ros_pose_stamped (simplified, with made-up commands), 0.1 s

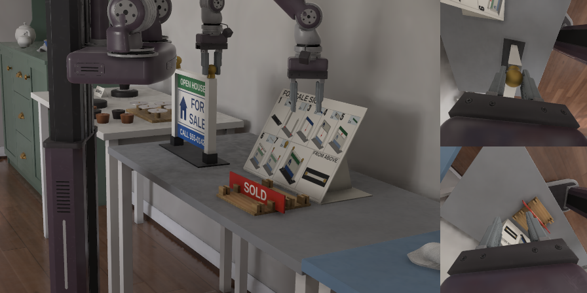R 504 -259 305, 1 0 -100, -100 0 -1, 51. L 246 316 317, 0 0 -100, -89 -46 0, 33. Base. Camera 327 -1978 602, -2 97 -23, 100 2 2
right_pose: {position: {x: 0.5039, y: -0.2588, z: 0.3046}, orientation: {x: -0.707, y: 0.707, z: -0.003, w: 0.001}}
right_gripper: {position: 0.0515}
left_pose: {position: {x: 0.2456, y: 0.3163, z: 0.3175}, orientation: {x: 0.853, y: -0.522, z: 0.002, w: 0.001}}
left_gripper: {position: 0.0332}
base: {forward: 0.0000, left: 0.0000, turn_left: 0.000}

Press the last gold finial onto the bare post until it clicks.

right_pose: {position: {x: 0.5043, y: -0.2587, z: 0.3043}, orientation: {x: -0.707, y: 0.707, z: -0.003, w: 0.001}}
left_pose: {position: {x: 0.2455, y: 0.3162, z: 0.3161}, orientation: {x: 0.853, y: -0.522, z: 0.002, w: 0.001}}
left_gripper: {position: 0.0000}
base: {forward: 0.0001, left: 0.0002, turn_left: 0.000}
